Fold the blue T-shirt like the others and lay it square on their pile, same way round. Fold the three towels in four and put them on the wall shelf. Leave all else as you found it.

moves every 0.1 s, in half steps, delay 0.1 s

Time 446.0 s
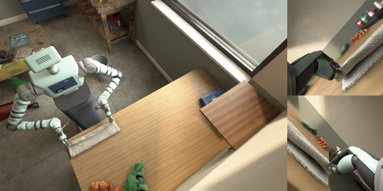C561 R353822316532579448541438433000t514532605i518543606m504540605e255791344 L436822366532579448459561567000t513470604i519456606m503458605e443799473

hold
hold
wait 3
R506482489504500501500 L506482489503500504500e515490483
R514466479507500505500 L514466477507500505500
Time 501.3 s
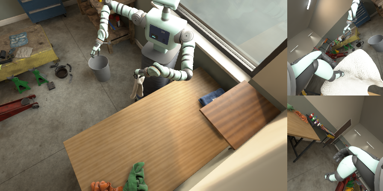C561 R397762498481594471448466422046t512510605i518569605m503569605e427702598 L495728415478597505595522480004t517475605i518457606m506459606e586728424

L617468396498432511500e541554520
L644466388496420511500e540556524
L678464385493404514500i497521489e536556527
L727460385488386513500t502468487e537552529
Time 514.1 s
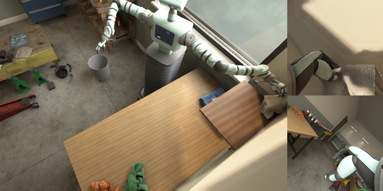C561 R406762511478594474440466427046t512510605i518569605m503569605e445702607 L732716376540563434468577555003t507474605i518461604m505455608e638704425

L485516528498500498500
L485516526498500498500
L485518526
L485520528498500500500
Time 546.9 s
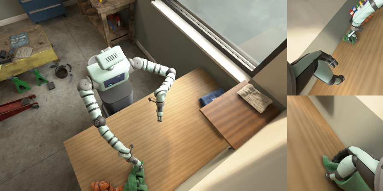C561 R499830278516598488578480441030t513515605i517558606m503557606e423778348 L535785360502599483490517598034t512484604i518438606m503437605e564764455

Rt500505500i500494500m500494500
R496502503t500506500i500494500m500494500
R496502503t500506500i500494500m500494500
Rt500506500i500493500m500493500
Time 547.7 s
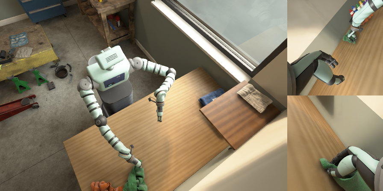C561 R499830278516598488578480441007t513524605i518544606m503543606e425777349 L535785360502599483490517598034t512484604i518438606m503437605e564764455

Rt500507500i500495499
Rt500508498
Rt501519494i499489495m501492496
Rt503529488i498484492m501488494
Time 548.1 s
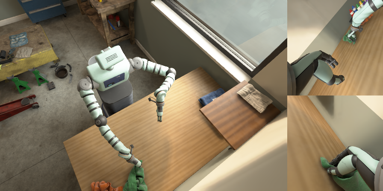C561 R499830278516598488578480441003t513525606i518541605m503541607e425777349 L535785360502599483490517598034t512484604i518438606m503437605e564764455

Rt503532486i497483491m501488493
Rm501488493
hold
hold
R495486507497502496500
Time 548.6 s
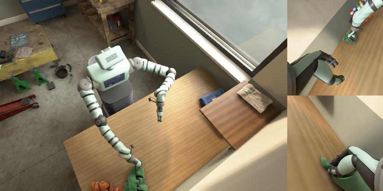C561 R499830278516598488578480441001t512526605i518539605m503540606e425777349 L535785360502599483490517598034t512484604i518438606m503437605e564764455

R494474509494502493500i498483490
R492468512494502493500
R495466513494502491500
R497464513494502491500
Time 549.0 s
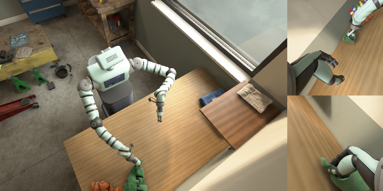C561 R499826279519597484576475440001t512527605i518540605m503541606e416779346 L535785359502599483490517598034t512484604i518438606m503437605e564764455

R497466513494502491500
R496468511494502491500
R496470509494502491500
R497480507
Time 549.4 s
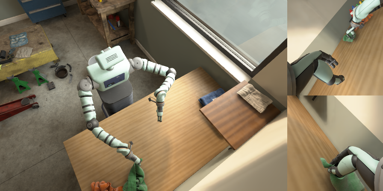C561 R499820280525595480574468440001t512527605i518540605m503541607e409781344 L536785360502599483490517598034t512484604i518438606m503437605e564764455

hold
hold
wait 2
R496472509497502496500
R497448517495504495500e482490491
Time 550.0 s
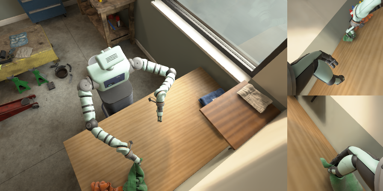C561 R499817281527594478573466440001t512527605i518540605m503541607e407781343 L535785360502599483490517598034t512484604i518438606m503437605e564764455

R496440519495504495500
R498440519494504493500
R497440517494506493500
R497440517494506493500
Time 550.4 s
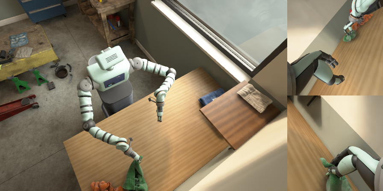C561 R499806284530592473569460440001t512527605i518540605m503541607e403779342 L535785360502599483490517598034t512484604i518438606m503437605e564764455

R497440517494504493500
R498440519495504495500
R496434519494506493500
R494432522494506493500
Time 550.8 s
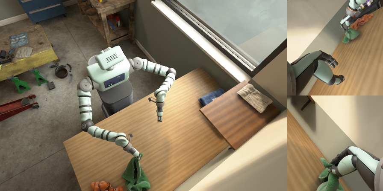C561 R499793287533589468565455439001t512527605i518540605m503541607e400778341 L535785360502599483490517598034t512484604i518438606m503437605e564764455

R490426522493504493500
R491422524493504493500
R491420524492504491500e497476495
R489422525492504491500
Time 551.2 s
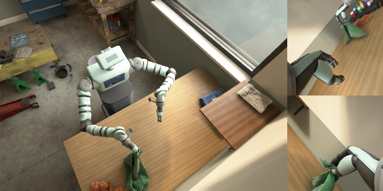C561 R497777292536585463560448439001t512527605i518540605m503541607e399775340 L535785360502599483490517598034t512484604i518438606m503437605e564764455

R489422525492504491500
R491422526492504491500
R491420526493504493500
R489420525493504493500
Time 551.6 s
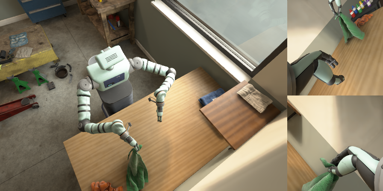C561 R496760297540580456554441441001t512527605i518541605m503541607e398770339 L535785360502599483490517598034t512484604i518438606m503437605e564763455

R489422525493504493500
R487422527493504493500
R487422527493502495500e505464495
R487420527493500495500
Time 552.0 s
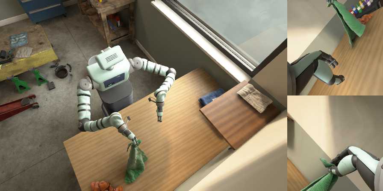C561 R494743302542576451550435442001t512528605i518541605m503541607e400764338 L535785360502599483490517598034t512484604i518438606m503437605e564763455

R485422528495500495500
R485422528495500495500
R485422528495500495500
R486422530495500495500
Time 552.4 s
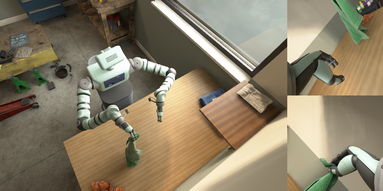C561 R491726308545572447547431445001t512528605i518541605m503541607e401756337 L535785360502599483490517598034t512484604i518438606m503437605e564764455

R486422530495500495500
R485422528493500495500
R485424528493500495500
R485424528495500495500
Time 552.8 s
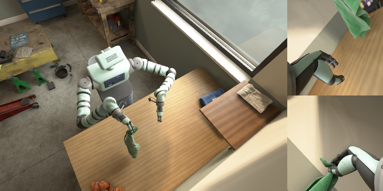C561 R489709314547568444545427448001t512528605i518541605m503542607e404747338 L535785360502599483490517598034t512484604i518438606m503437605e564764455

R485422528495500495500e508452509
R487428527495500495500
R491454518
hold
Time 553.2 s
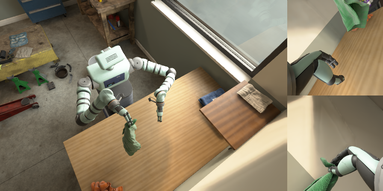C561 R486693319550565442542424451001t512528605i518541605m503542607e406736339 L535785360502599483490517598034t512484604i518438606m503437605e564763455

hold
hold
R496496501
hold
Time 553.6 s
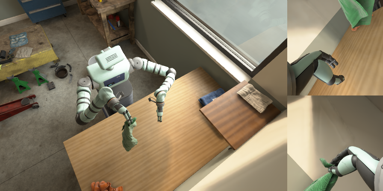C561 R486692320550564442542423451001t512528605i518541605m503542607e406735340 L536785359502599483490517598034t512484604i518438606m503437605e564764455

hold
hold
hold
hold
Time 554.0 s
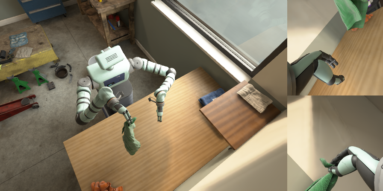C561 R486691320550564442542423451001t512528605i518541605m503542607e406735340 L535785360502599483490517598034t512484604i518438606m503437605e564764455

hold
hold
hold
R498498500
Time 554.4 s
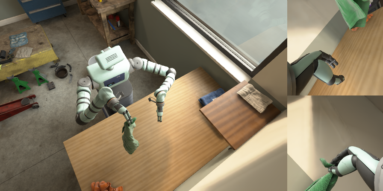C561 R486691320550564442542423451001t512528605i518541605m503542607e406735340 L535785360502599483490517598034t512484604i518438606m503437605e564764455

hold
hold
hold
hold
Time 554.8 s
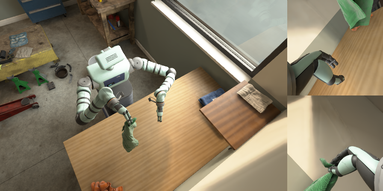C561 R486692319550564442542423451001t512528605i518541605m503542607e406735340 L535785360502599483490517598034t512484604i518438606m503437605e564764455

hold
hold
hold
hold
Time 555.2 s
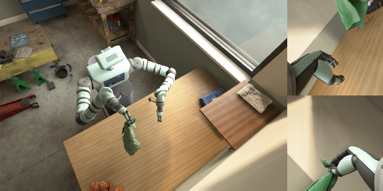C561 R486692319550564442542423451001t512528605i518541605m503542607e406735340 L535785360502599483490517598034t512484604i518438606m503437605e564764455

hold
hold
hold
hold
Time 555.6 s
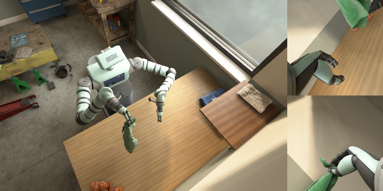C561 R486692319550564442542423451001t512528605i518541605m503542607e406735340 L535785360502599483490517598034t512484604i518438606m503437605e564764455

hold
hold
L496496499495496513500t500505500i500495500m500495500
L493498497489490527500t500508500i500492500m500492500
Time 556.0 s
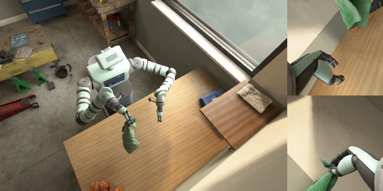C561 R486692319550564442542423451001t512528605i518541605m503542607e406735340 L535785360502599483490517598034t512484604i518438606m503437605e564764455

L491500498488488531500
L491498498488490531500
L491498496488490531500
L491500496488490531500
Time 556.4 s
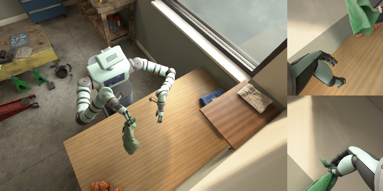C561 R486692319550564442542423451001t512528605i518541605m503542607e406735340 L533785358482595475478521595049t512491604i518430606m503430605e564768459

L491500496488490531500
L489500498488488531500
L489502498488488531500
L491500496488490529500
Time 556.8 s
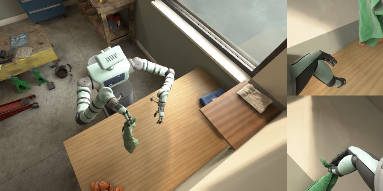C561 R486692319550564442542423451001t512528605i518541605m503542607e406735340 L531785357462585464465522591050t512492604i518430606m503429605e563774462

L489500496488490529500
L489502496488488531500
L489502498488488531500
L489500498488490531500
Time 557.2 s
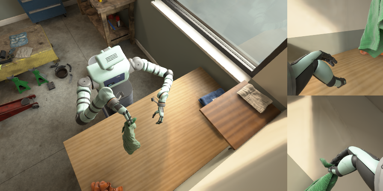C561 R486692319550564442542423451001t512528605i518541605m503542607e406735340 L529786355447571454452520586050t512492604i518430606m503429605e561781464

L489500496488490531500
L489502496488490531500
L487502497488488531500
L487502497488488531500
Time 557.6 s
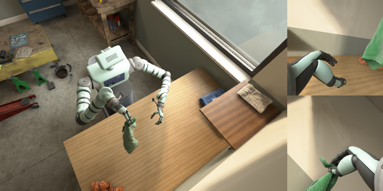C561 R486692319550564442542423451001t512528605i518541605m503542607e406735340 L527786354436552444442514580050t512492604i518430606m503429605e557790466

L487502495488490529500
L487502495486490530500
L487502497488488531500
L487502497490488529500
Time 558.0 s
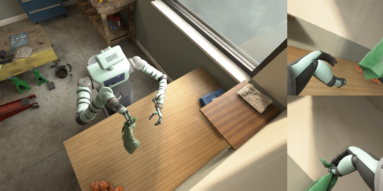C561 R486692319550564442542423451001t512528605i518541605m503542607e406735340 L524786353431531434433507574050t512492604i518430606m503429605e550802467

L491500498491494518500
hold
hold
hold
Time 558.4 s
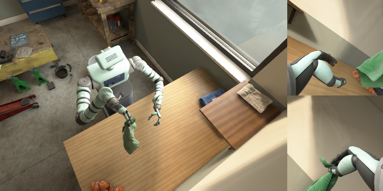C561 R486692319550564442542423451001t512528605i518541605m503542607e406735340 L523787352431517430429500570050t512492604i518430606m503429605e543809467

hold
L496496501
hold
hold
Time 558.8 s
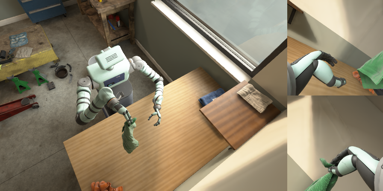C561 R486692319550564442542423451001t512528605i518541605m503542607e406735340 L523787352431517430429501570050t512492604i518430606m503429605e543809467

hold
hold
hold
hold
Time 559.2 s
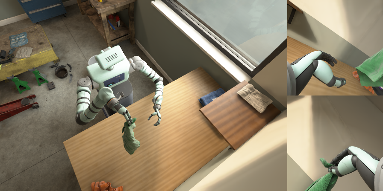C561 R486692319550564442542423451001t512528605i518541605m503542607e406735340 L523787352431517430429501570050t512492604i518430606m503429605e543810467

hold
hold
hold
hold
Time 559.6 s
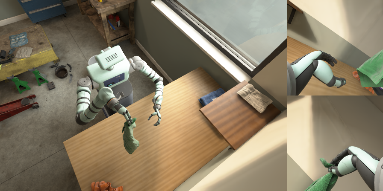C561 R486692319550564442542423451001t512528605i518541605m503542607e406735340 L523787352431517430429501570050t512492604i518430606m503429605e543809467

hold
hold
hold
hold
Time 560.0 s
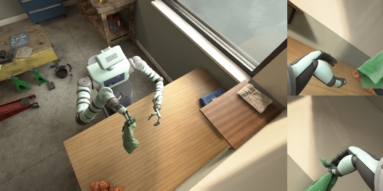C561 R486692319550564442542423451001t512528605i518541605m503542607e406735340 L523787352431517430429501570050t512492604i518430606m503429605e543809467

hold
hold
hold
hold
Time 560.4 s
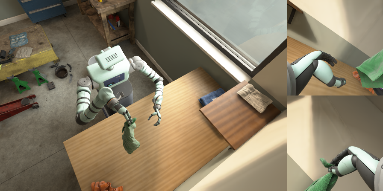C561 R486692319550564442542423451001t512528605i518541605m503542607e406735340 L523787352431517430429501570050t512492604i518430606m503429605e543809467

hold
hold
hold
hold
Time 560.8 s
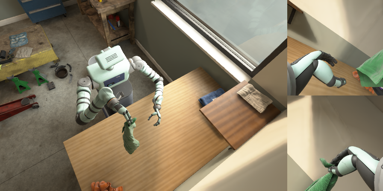C561 R486692319550564442542423451001t512528605i518541605m503542607e406735340 L523787352431517430429501570050t512492604i518430606m503429605e543809467

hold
R496496503 L498494502
R495484505e503496504 L496484503e495494495
R493468507498500498500e506482509 L496468503e491478496
R494452509e505470513 L496454503e489460498
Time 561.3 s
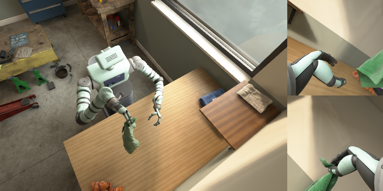C561 R486691319550564442542423451001t512528605i518541605m503542607e407735340 L523786352431517430429501570050t512492604i518430606m503429605e543809466

R494444509e508462517 L497444505e491450498
R497446505e508460517 L496446503e493450497
R500456500e505466513 L498456500e494452499
R500462498e502468512 L500460500e492454502
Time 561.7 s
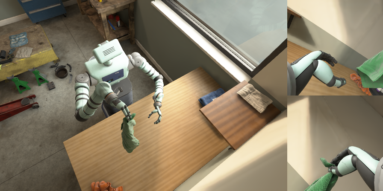C561 R485679321550563441541423452001t512528605i518541605m503542607e408726343 L522774352431517430429501570050t512492604i518430606m503429605e541799466

R500460498e502468512 L500460500e492454502
R498460500e505468513 L498460500e494454501
R498462500e507472513 L498462500e494456501
R500466498500500500500e506476511 L498468500e492458502
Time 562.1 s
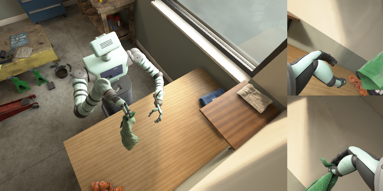C561 R486671320550563441542423452001t512528605i518541605m503542607e409718346 L522766352431517430429501570050t512492604i518430606m503429605e540789467

R502480498e508486509 L498480500e491464504
R500494498e507504505
hold
hold
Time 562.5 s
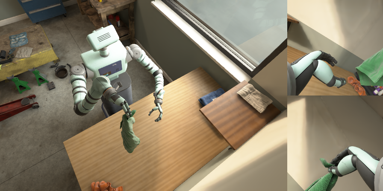C561 R486666320550564441542423452001t512528605i518541605m503542607e410715348 L522761352431517430429501570050t512492604i518430606m503429605e538782468

hold
L498494502
R495494505500500500500
hold
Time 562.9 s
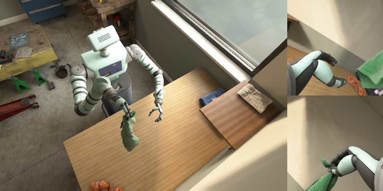C561 R486667319550564441542423452001t512528605i518541605m503542607e410716348 L523762352431517430429500570050t512492604i518430606m503429605e538782468

R496496503500502500500 L495494503500498500500
R499496504500510500500 L491494506500496500500
R499494506500516500500 L486492509500494500500
R500492508498518500500 L484492510500492500500
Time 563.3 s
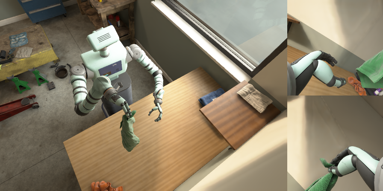C561 R486667319548564440540423450001t512528605i518541605m503542607e411715348 L522761352432517429428500569050t512492604i518430606m503429605e537784468

R500492508498518498500 L484492510498492502500
R500494508498518498500 L484490511498492500500
R499496506500518500500 L482492512500492500500
R499494506500518500500 L482490510500492500500
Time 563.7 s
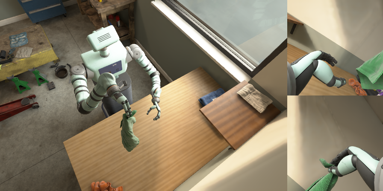C561 R486666320540563433533422446001t512528605i518541605m503542607e415714350 L519760354436517425424500565050t512492604i518430606m503429605e531789468

R499494506498518500500 L484490510498492500500
R502496508498516500500 L484492510498494500500
R500494508498518498500 L484492510498494500500
R499494506498518498500 L484490510500492500500
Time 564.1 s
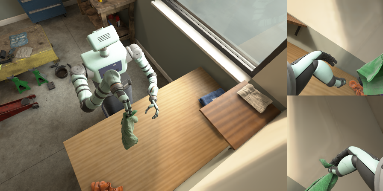C561 R487666321531563429526422442001t511528605i518541605m503542607e420712353 L516759356441516421420500560050t512492604i518430606m503429605e525793467

R499494506500518500500 L484492510500492502500
R499494506500518500500 L482492510498492500500
R499494506498518498500 L482490510498492500500
R501496506498518498500 L484490510500494500500
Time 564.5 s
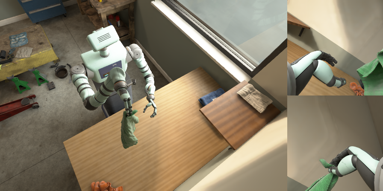C561 R487665322521563425517422440001t511528605i518540605m503542607e425710356 L513758358446515417416500555050t512492604i518430606m503429605e518796467

R499494506500518500500 L484492510500494500500
R500494508500516500500 L484492510498492500500
R499496506498514500500 L486492509498492500500
R499496504498510500500 L491494506
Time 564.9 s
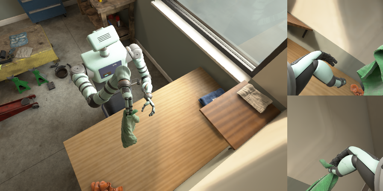C561 R487665323511562422509422438001t511528605i518540605m503542607e430709359 L510757360450514414413500550050t512492604i518430606m503429605e511799466

hold
hold
hold
hold
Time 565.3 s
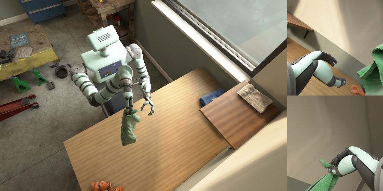C561 R487665323507562422506421439001t511528605i518540605m503542607e431708361 L509756360452514413413500549050t512492604i518430606m503429605e509799466

hold
hold
hold
hold
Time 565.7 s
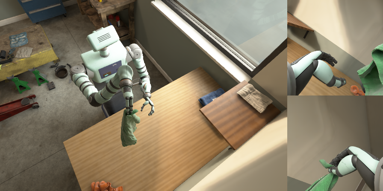C561 R487665323507562422506421439001t511528605i518540605m503542607e431708361 L509756360452514413413500549050t512492604i518430606m503429605e509799466

hold
hold
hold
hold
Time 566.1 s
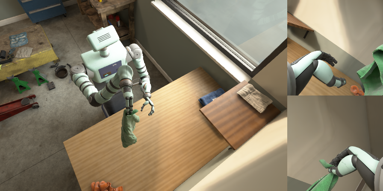C561 R487665323507562422506421439001t511528605i518540605m503542607e431708360 L509756360452514413413500549050t512492604i518430606m503429605e509799466

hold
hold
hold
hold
